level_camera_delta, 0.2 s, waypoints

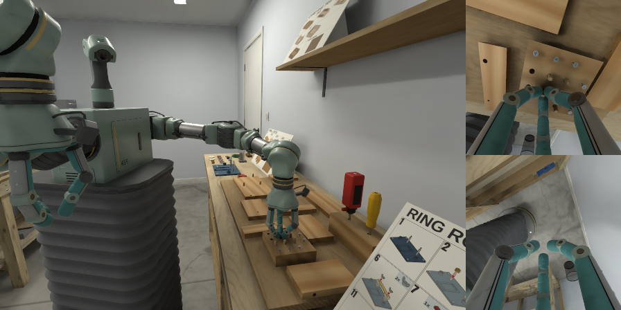R -261 148 295, 0 100 0, -72 0 -70, 16, tips 0 -16 147, 14 8 146, -14 8 146. L 143 386 617, 0 100 0, 83 0 -56, 5, tips 0 10 147, 9 -5 147, -10 -6 147. Base. Camera 462, 0 22 97, 100 1 0

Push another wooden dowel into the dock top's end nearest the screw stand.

R500500499500500499501t500500500i500500500m500500500 L500489500500500500495t500498498i498501498m503502498 B500500500
